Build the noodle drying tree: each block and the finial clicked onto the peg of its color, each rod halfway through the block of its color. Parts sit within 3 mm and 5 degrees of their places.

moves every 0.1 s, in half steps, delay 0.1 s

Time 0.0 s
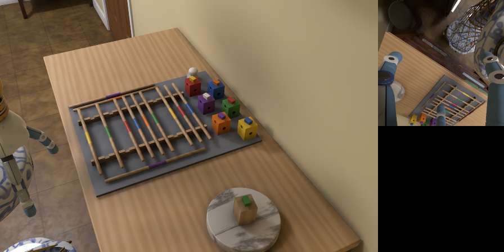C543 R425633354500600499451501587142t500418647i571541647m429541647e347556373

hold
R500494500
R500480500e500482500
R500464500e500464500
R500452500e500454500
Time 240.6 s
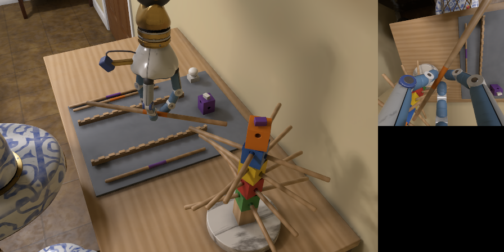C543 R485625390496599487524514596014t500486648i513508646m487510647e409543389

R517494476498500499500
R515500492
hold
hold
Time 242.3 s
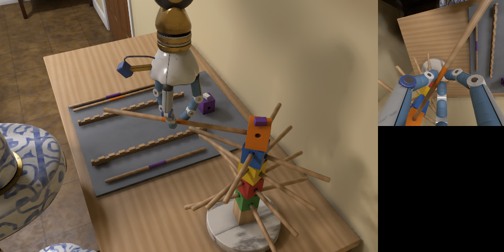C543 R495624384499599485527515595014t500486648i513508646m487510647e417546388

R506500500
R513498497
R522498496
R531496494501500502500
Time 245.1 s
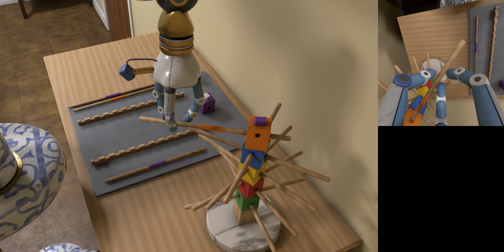C543 R496625384497599486524514596023t500481647i517510646m484510647e418546388

Rt500503501i498498501m503498500
hold
Rt500503501
Rt500505500i497499500
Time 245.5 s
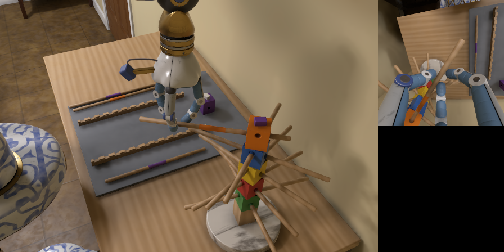C543 R496625384497599486524515596019t500483647i516509647m485509647e418546388

Rt500506499
Rt500507498m501498499
Rt500508497i499498499m502497499
Rt500509495i498497498m502496498
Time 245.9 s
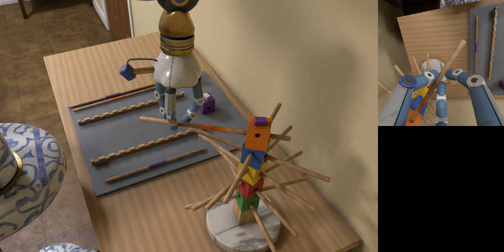C543 R496625384497599486524515596015t500487648i514509647m486509647e418546388

Rt500509495i498495498m503494498
Rt500509495i498494498m503493497
Ri498493498
hold
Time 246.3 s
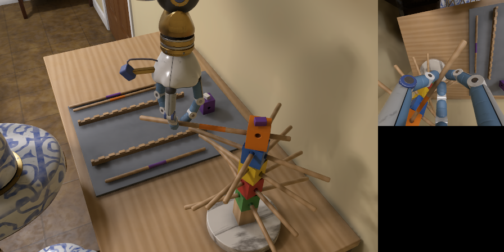C543 R496625384497599486524515596014t500488647i514509647m487509647e418546388

R499498502t500501500i500499500
R499494502500498500500m501496499
R501490502t500501500
R511492499t500503499m501498499
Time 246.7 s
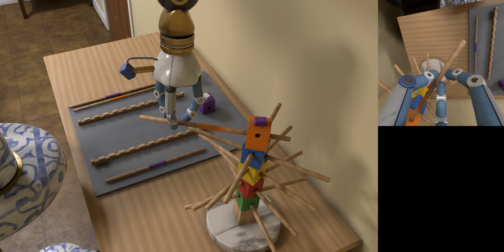C543 R496624384497599486523515596015t500486648i514509647m487508646e418546388

R522496496
R538500490
R554500486e547524509
R562500486
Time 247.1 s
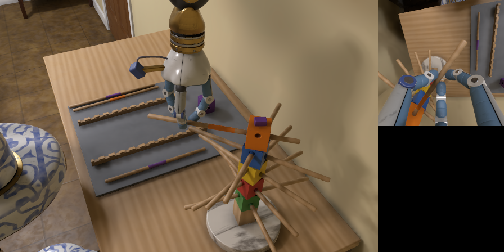C543 R500623383497599486523515596015t500486648i514509647m487508646e422548389

R562500486
R553500488
R544502489
R524502494
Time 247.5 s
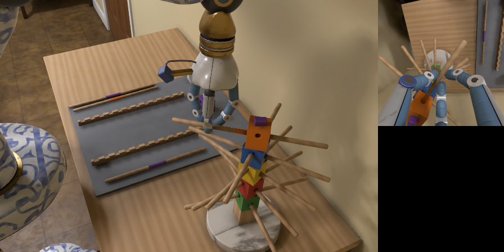C543 R514624380496599486523515596015t500486648i514509647m487508646e434555389

R509500496
hold
hold
R506500500
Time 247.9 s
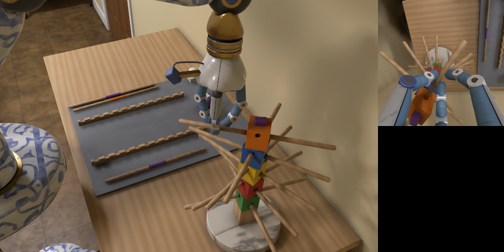C543 R516624379497599486523515596015t500486648i514509647m487508646e437557389

R511500499
R509500498
hold
hold
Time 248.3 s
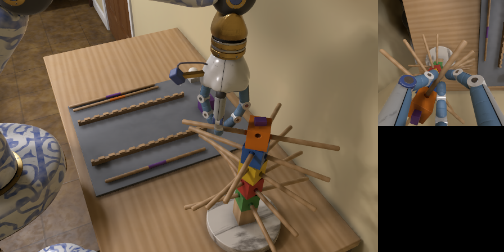C543 R518624379497599486523515596015t500486648i514509647m487508646e438558389

hold
Rt500502499
Rt500501500i500499500m500499500
Rt500499500i501500500m499500500
R500500500502500501500t500499500i501501500m499501500
Rt500498500i502501500m498501500
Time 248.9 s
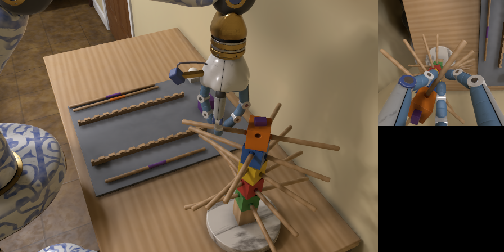C543 R518624379497599486523515596015t500485648i514509647m487509646e438558389

Rt500497500i503502500m497502500
Rt500496500i503502500m496502500
Rt500496499i501500500m498501500
Rt500498499m500499500
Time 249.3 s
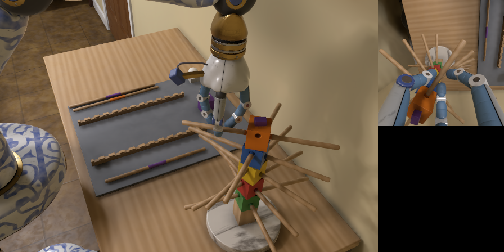C543 R518624379497599487523514596021t500482648i516511647m484510646e438558389

R500490500t500500499
R501474502
R493470504i500499500
R480476505
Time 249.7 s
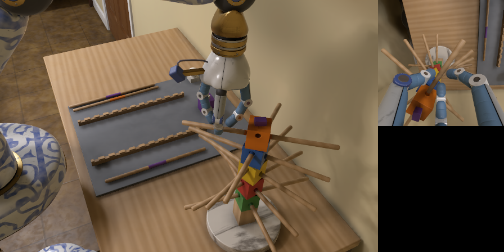C543 R518621379497599487523514596022t500480647i516510647m484510646e438558389

R455482506
R429484507
R421484507
R429484509
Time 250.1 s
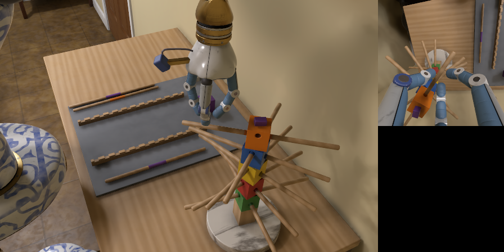C543 R509617381497599487523514596022t500481647i517510647m484509646e429552389

R456484511
R488484513
R514490510
R525498507
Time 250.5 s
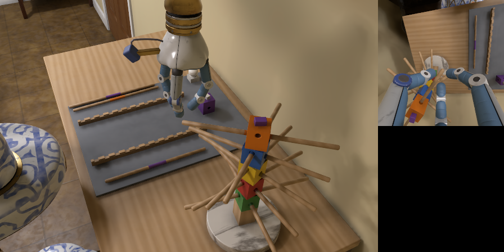C543 R499614383497599487523514596022t500481647i517510647m484509646e420547389

R522502502
hold
hold
hold
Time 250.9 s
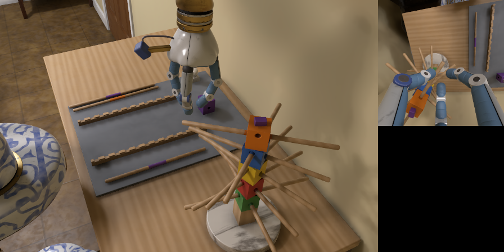C543 R503614384496599487523514596022t500481647i517510647m484509646e424549389

Ri501500500m499501501
Rt500490503i509505503m490505504
Rt500469506i527516506m472516506
Rt500450503i544526503m456525503
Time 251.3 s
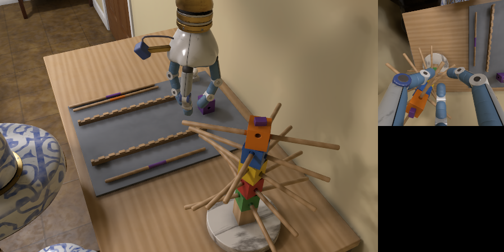C543 R503614384497599487523514596032t500476649i521512648m479512649e424549389

Rt500450497i546526497m455526497
Rt500466494i532518494m468519494
Rt500482495
Rm494504497
